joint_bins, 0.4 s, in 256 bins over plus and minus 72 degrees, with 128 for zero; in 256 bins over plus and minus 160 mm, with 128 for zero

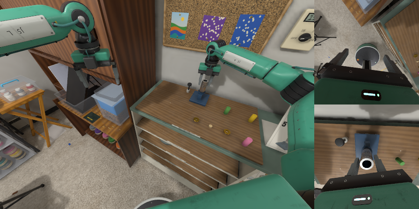R joints 96 53 -89 76 -89 96 -127, 675 -434 1000, 0 -1 -100, -50 -87 1, 46. L joints 117 31 -96 95 -67 96 -116, 570 120 1139, 0 0 -100, 0 -100 0, 110. Torso joints 584. Base. Camera 138 -18 1380, 72 -15 -68, -20 -98 0

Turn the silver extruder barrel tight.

127 128 129 128 127 128 92 75 128 128 128 128 128 128 128 255 128 128 128 128
